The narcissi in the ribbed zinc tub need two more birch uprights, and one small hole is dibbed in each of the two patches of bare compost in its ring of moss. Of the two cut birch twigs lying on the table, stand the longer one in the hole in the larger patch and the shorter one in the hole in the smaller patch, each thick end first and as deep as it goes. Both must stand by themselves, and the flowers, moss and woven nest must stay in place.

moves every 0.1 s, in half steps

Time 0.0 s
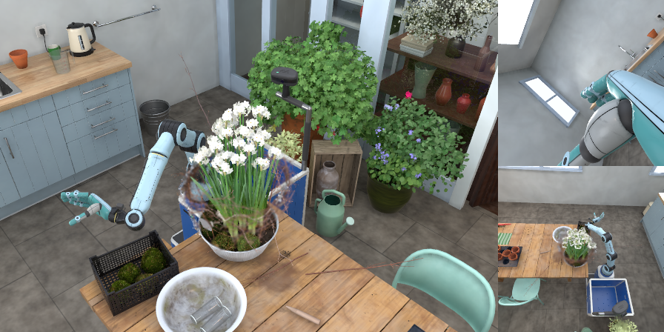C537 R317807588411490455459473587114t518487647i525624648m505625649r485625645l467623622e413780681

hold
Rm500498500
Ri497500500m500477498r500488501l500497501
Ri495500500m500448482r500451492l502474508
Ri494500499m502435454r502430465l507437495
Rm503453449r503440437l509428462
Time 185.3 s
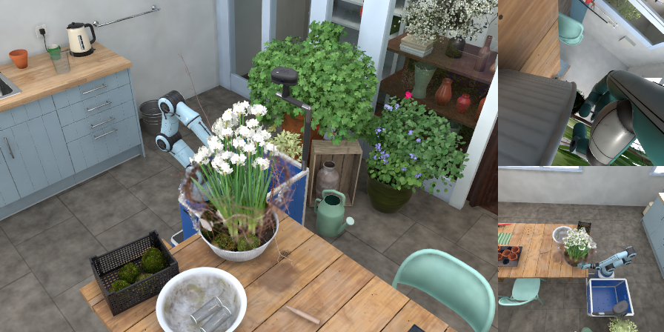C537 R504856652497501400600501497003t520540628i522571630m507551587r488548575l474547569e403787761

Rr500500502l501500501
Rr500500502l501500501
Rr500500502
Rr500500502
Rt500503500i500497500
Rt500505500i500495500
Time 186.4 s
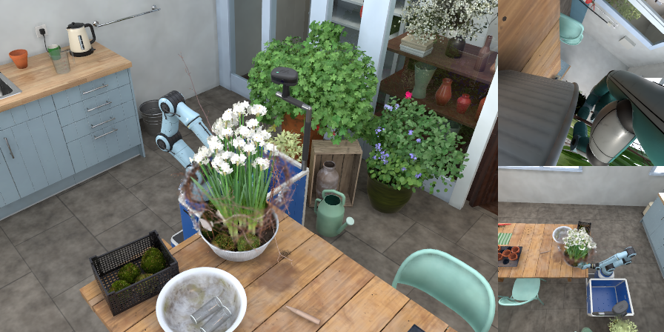C537 R504857652497501400600501497000t520542628i522564631m507552588r488548578l475547571e403788761

Rt501508497i501496497m500500497r500500498l500500498
Rt502511495i502492494m500500496r500500496l500500497
Rt502511495i502491494l501500497
Ri501490494m500500496r500500497l501501497
Rm500500496r500500497l501501497
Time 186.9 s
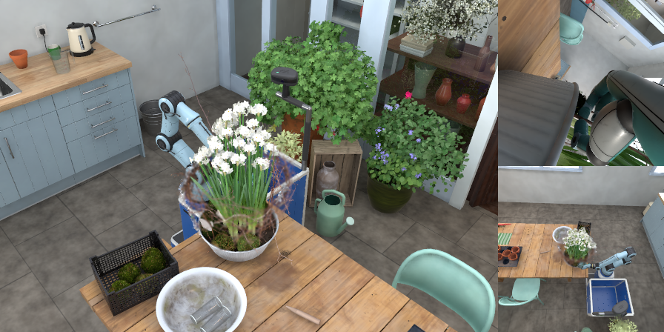C537 R504857652497501400600501497000t521546627i522564629m507552583r488548574l475548567e403788761

Rt501509496i502491495m500500496r500500497
Rm500500496r500501497l500500497
R500496500500502500500m500500496r500501497
R500492500r500501497l500501497
R502484500500506500500m500501497r499501497
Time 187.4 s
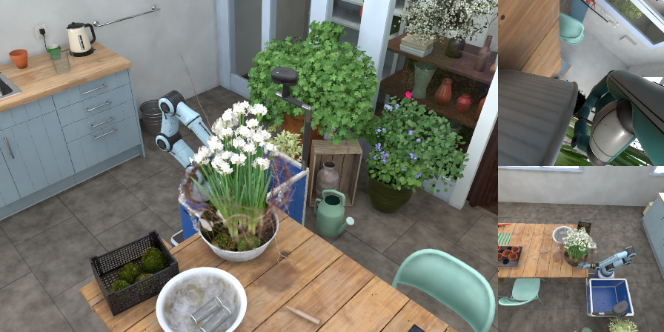C537 R504856652496501400600501496000t520546627i523564629m508552577r489549569l475548563e403787761

R502476500498512502500
R504470501498516502500m500501498r499501498l500501498
R502466500497520504500
R504466501497522504500
R506468501497522506500r500502499
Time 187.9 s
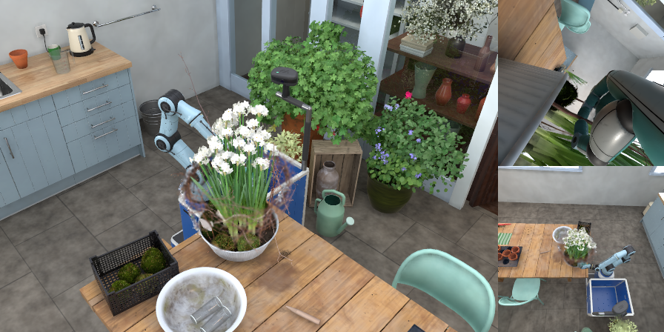C537 R504849652484499401599502484000t520546627i523564629m508553575r488550567l474550560e404783756

R508472501497520508500
R508476501497516508500
R508484503497512508500
R506490503499508508500
R506496501
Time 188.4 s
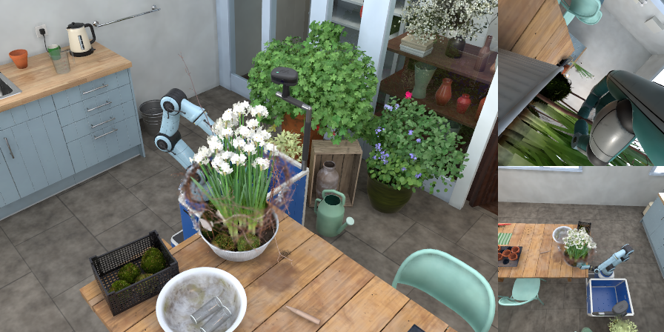C537 R505845653475497403596507474000t520546627i523564629m508553575r488552566l474550560e407779750

hold
hold
hold
R499500506494498499500
R497500510490498497500
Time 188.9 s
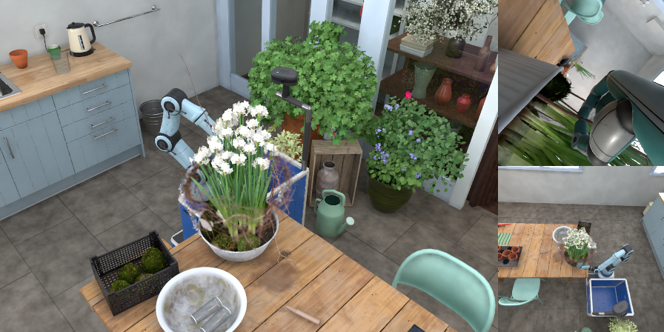C537 R505845653475495403596507474000t520546627i523564629m508553575r488552566l474550560e408779750

R496500512486498496500
R494500511489500494500
R495500507491500495500
R493500505495500493500
R492500501499498492500
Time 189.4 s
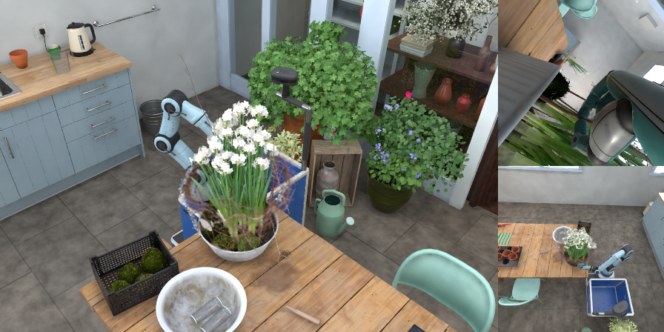C537 R504845655475490404597501474000t520546627i523564629m508553575r488552566l474550560e408780749

R492500499501496492500
R494502497503496494500
hold
R498500500
hold
